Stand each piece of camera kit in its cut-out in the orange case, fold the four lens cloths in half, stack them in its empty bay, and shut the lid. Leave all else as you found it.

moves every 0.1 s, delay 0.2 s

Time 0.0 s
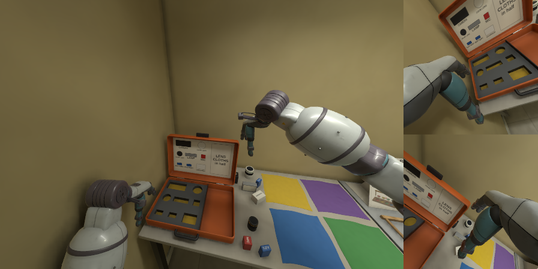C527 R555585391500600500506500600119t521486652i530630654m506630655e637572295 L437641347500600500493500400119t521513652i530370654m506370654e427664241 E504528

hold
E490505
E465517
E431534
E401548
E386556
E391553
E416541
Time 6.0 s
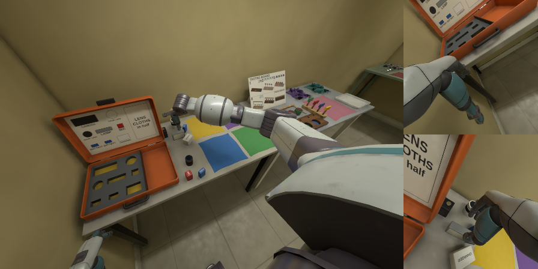C545 R458650422500600500458500591049t522524653i530593654m506595654e577590356 L406679260500600500543500410119t521514652i530370654m506370654e464646136 E468545

R497530500t499496501i500501501
R498527500i500501500m500499500
R499524499
R500518500e497510495
R499513500
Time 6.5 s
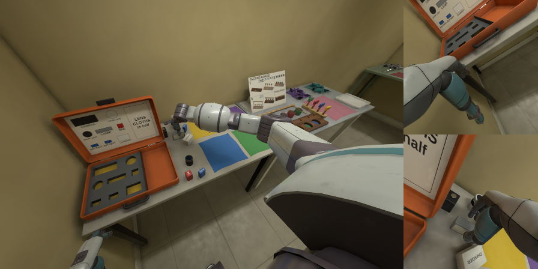C545 R457664422500600500459500591048t521524654i530592655m506593654e575595354 L406679260500600500543500410119t521514652i530370654m506370654e464646136 E468545

hold
L500500500
R500500500
hold
hold
Rt500504500i500497500m500497500
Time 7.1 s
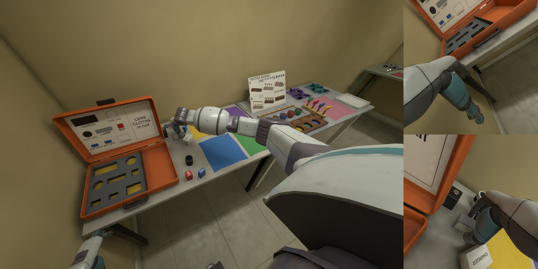C545 R456667422500600500459500591048t521524654i530592655m506592654e574598353 L406679260500600500543500410119t521514652i530370654m506370654e463646136 E468545

Rt500508500i500493500m500493500
Rt500511500i500490500m500490500
Rt500512500i500489500m500489500
Rt500511500i500489500m500489500
Rt500500499i500499500m500501500
Rt500505498i500499499m500501499
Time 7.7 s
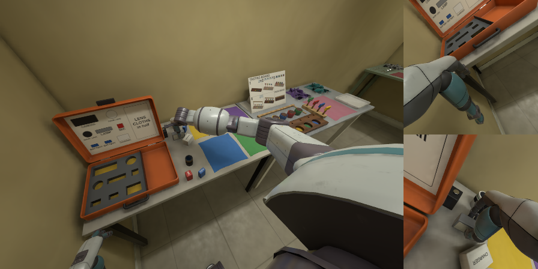C545 R456667422500600500459500591025t521535654i530580655m506580655e574598353 L406679260500600500543500410119t521514652i530370654m506370654e463646136 E468545

Rt501512496i500495498m500500498
Rt501515495i500492497m500496498
Rt501513496i500491497
Rt501514497i500489497m500494499
hold
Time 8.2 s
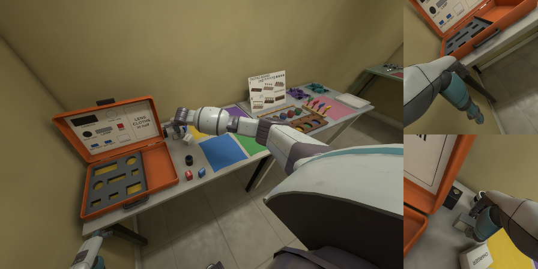C545 R456667422500600500459500591023t521537652i530581654m506582654e574598353 L406679260500600500543500410119t521514652i530370654m506370654e463646136 E468545

hold
Rt502514496
hold
hold
R501491500
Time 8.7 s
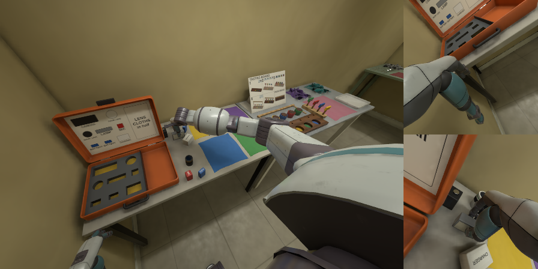C545 R456667422500600500459500591023t521537653i530580654m506581654e574598353 L406679260500600500543500410119t521514652i530370654m506370654e463646136 E468545

R501481499
R501468498
R501461493
R504459482
R506463468
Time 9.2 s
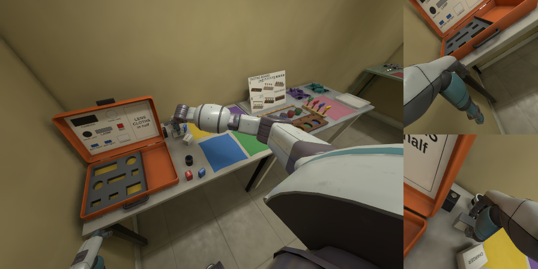C545 R457656421500600500459500591023t522537653i530580654m506581654e576593355 L406679260500600500543500410119t521514652i530370654m506370654e463646136 E468545

R508476455
R510484449
R509491446
R505493446
R495495447
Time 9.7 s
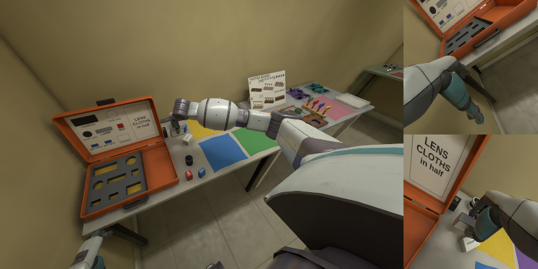C545 R460645402500600501459499591023t522537653i530580654m506581654e587590353 L406679260500600500543500410119t521514652i530370654m506370654e463646136 E468545

R483497450
R469499456e470518501
R459501464
R453502468
R452501472
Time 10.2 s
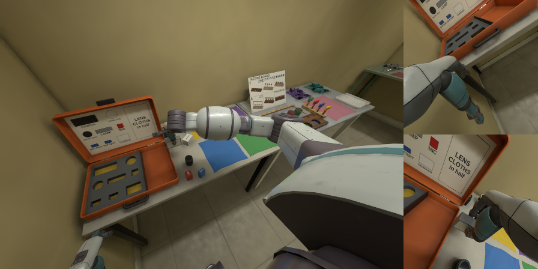C545 R453642378500600501459499591023t522537653i530580654m506581654e578596353 L406678260500600500543500410119t521514652i530370654m506370654e463646136 E468545

R452502472
R452502472
R452501472
R452501472e449499502
R452502472e449486507
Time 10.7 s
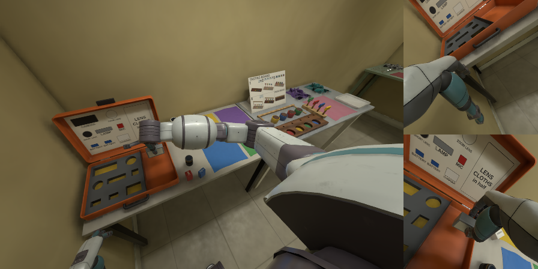C545 R429644363500600500459500591023t522537653i530580654m506581654e552602353 L406679260500600500543500410119t521514652i530370654m506370654e463646136 E468545

R452501473e448473511
R452501473e448474507
R452504473e448478501
R453509473e449485495
R455513476e451485493
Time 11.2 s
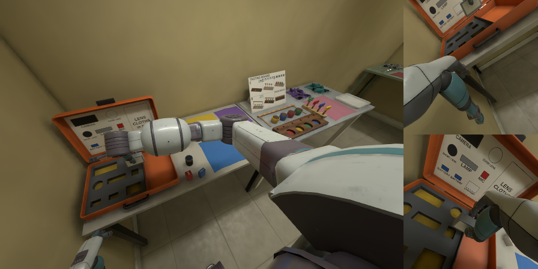C545 R405645349501600500459500591023t522537653i530580654m506581654e525593355 L406678260500600500543500410119t521514652i530370654m506370654e463646136 E468545

R462517480e459488492
R469518485e468495491
R478515490
R485512492
R493505496
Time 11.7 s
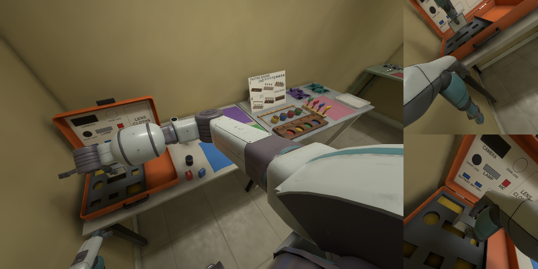C545 R386652339501600500459500591023t522537653i530580654m506581654e505589351 L406678260500600500543500410119t521514652i530370654m506370654e464646136 E468545

R498501499t501514496m500494497
hold
hold
hold
R500501499
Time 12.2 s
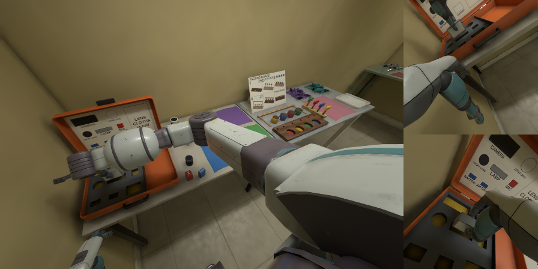C545 R383655337501600500459500591023t522536653i530579654m506580654e503589350 L406678260500600500543500410119t521514652i530370654m506370654e463646136 E468545

R500503499
R501506499
R501506499
R501506499
R501504499
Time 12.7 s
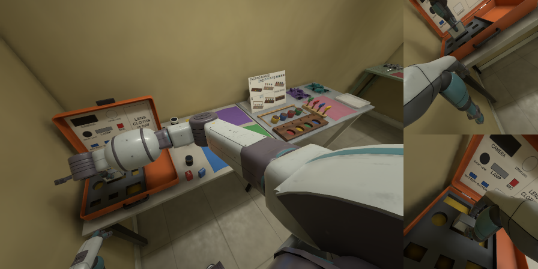C545 R383657337501600500459500591023t522536653i530579654m506580654e504590349 L406678260500600500543500410119t521514652i530370654m506370654e464646136 E468545

hold
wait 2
R500501500
R500503499
R500505499
R501506499
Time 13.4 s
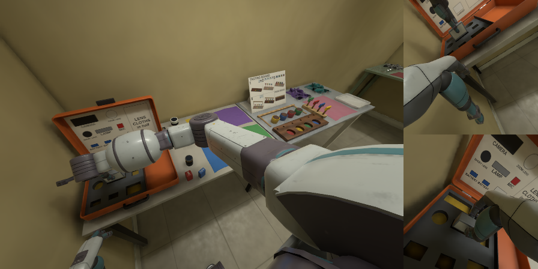C545 R383658337500600500459500591023t522536653i530579654m506580654e504591349 L406678260500600500543500410119t521514652i530370654m506370654e463646136 E468545

R501506500
R500505500e500498501
R500505500e498493502
R500505500e497490503
R500505500e498493502
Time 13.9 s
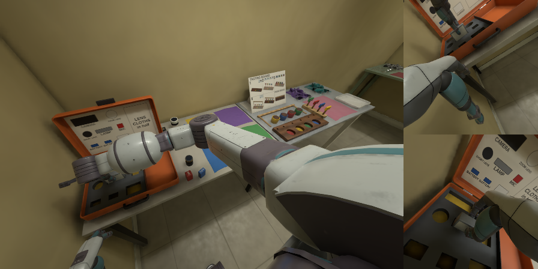C545 R383661336501600500459500591023t522536653i530579654m506580654e503591349 L406678260500600500543500410119t521514652i530370654m506370654e463646136 E468545

R500505500e499498501
R500505500e500501500
R500505500
R500504500
hold
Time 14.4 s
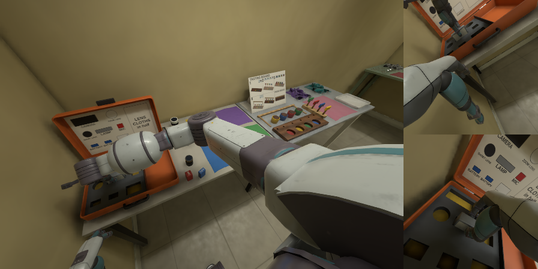C545 R383664337501600500459500591023t522536653i530579654m506580654e503589349 L406678260500600500543500410119t521514652i530370654m506370654e464646136 E468545

Rm501496499
hold
hold
R500500500
hold
hold
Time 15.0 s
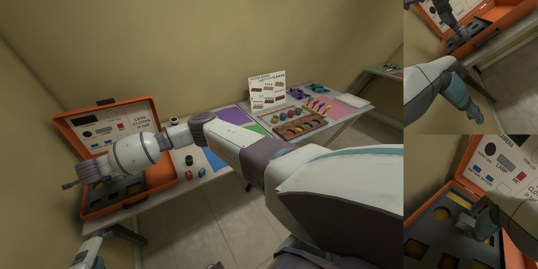C545 R383664337500600500459500591023t522536653i530579654m506580654e503589349 L406678260500600500543500410119t521514652i530370654m506370654e463646136 E468545

hold
R500500500
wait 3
Rt500510498i499493498m500497499
Rt500503500i500498500m500499500
Rt500499500i500501500m500501500
hold
Ri500501500m500501500
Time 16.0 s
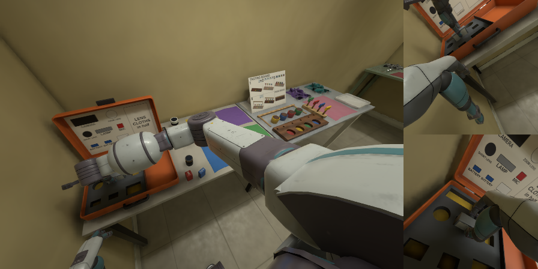C545 R383664337500600500459500591026t521535653i530580654m506581654e503589349 L406678260500600500543500410119t521514652i530370654m506370654e463646136 E468545

Rt500499500i500501500m500501500
Rt500497500i500504500m500504500
Rt500492500i500508500m500507500
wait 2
Rt500499500
hold
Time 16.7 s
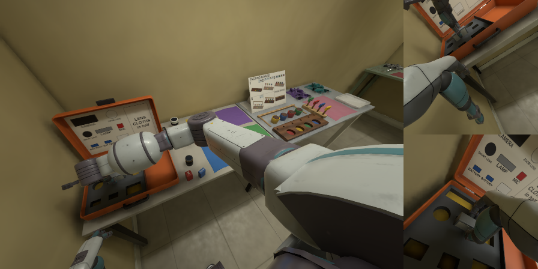C545 R383664336500600500459500591041t521527653i530588654m506588654e503589349 L406678260500600500543500410119t521514652i530370654m506370654e463646136 E468545

hold
Rm499501500
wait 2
R500493500
R500484500
R501470501
R504464502
R515462511500499500500
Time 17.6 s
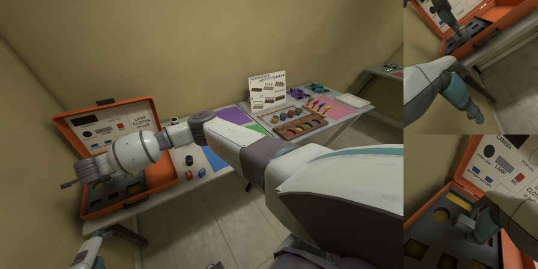C545 R383660337500600500459500591042t521527653i530589654m505590654e503586351 L406678260500600500543500410119t521514652i530370654m506370654e464646136 E468545

R528470519499497500500
R539481527499494500500e548488522
R544491529499492500500
R546497530500491500500
R545497530500492500500
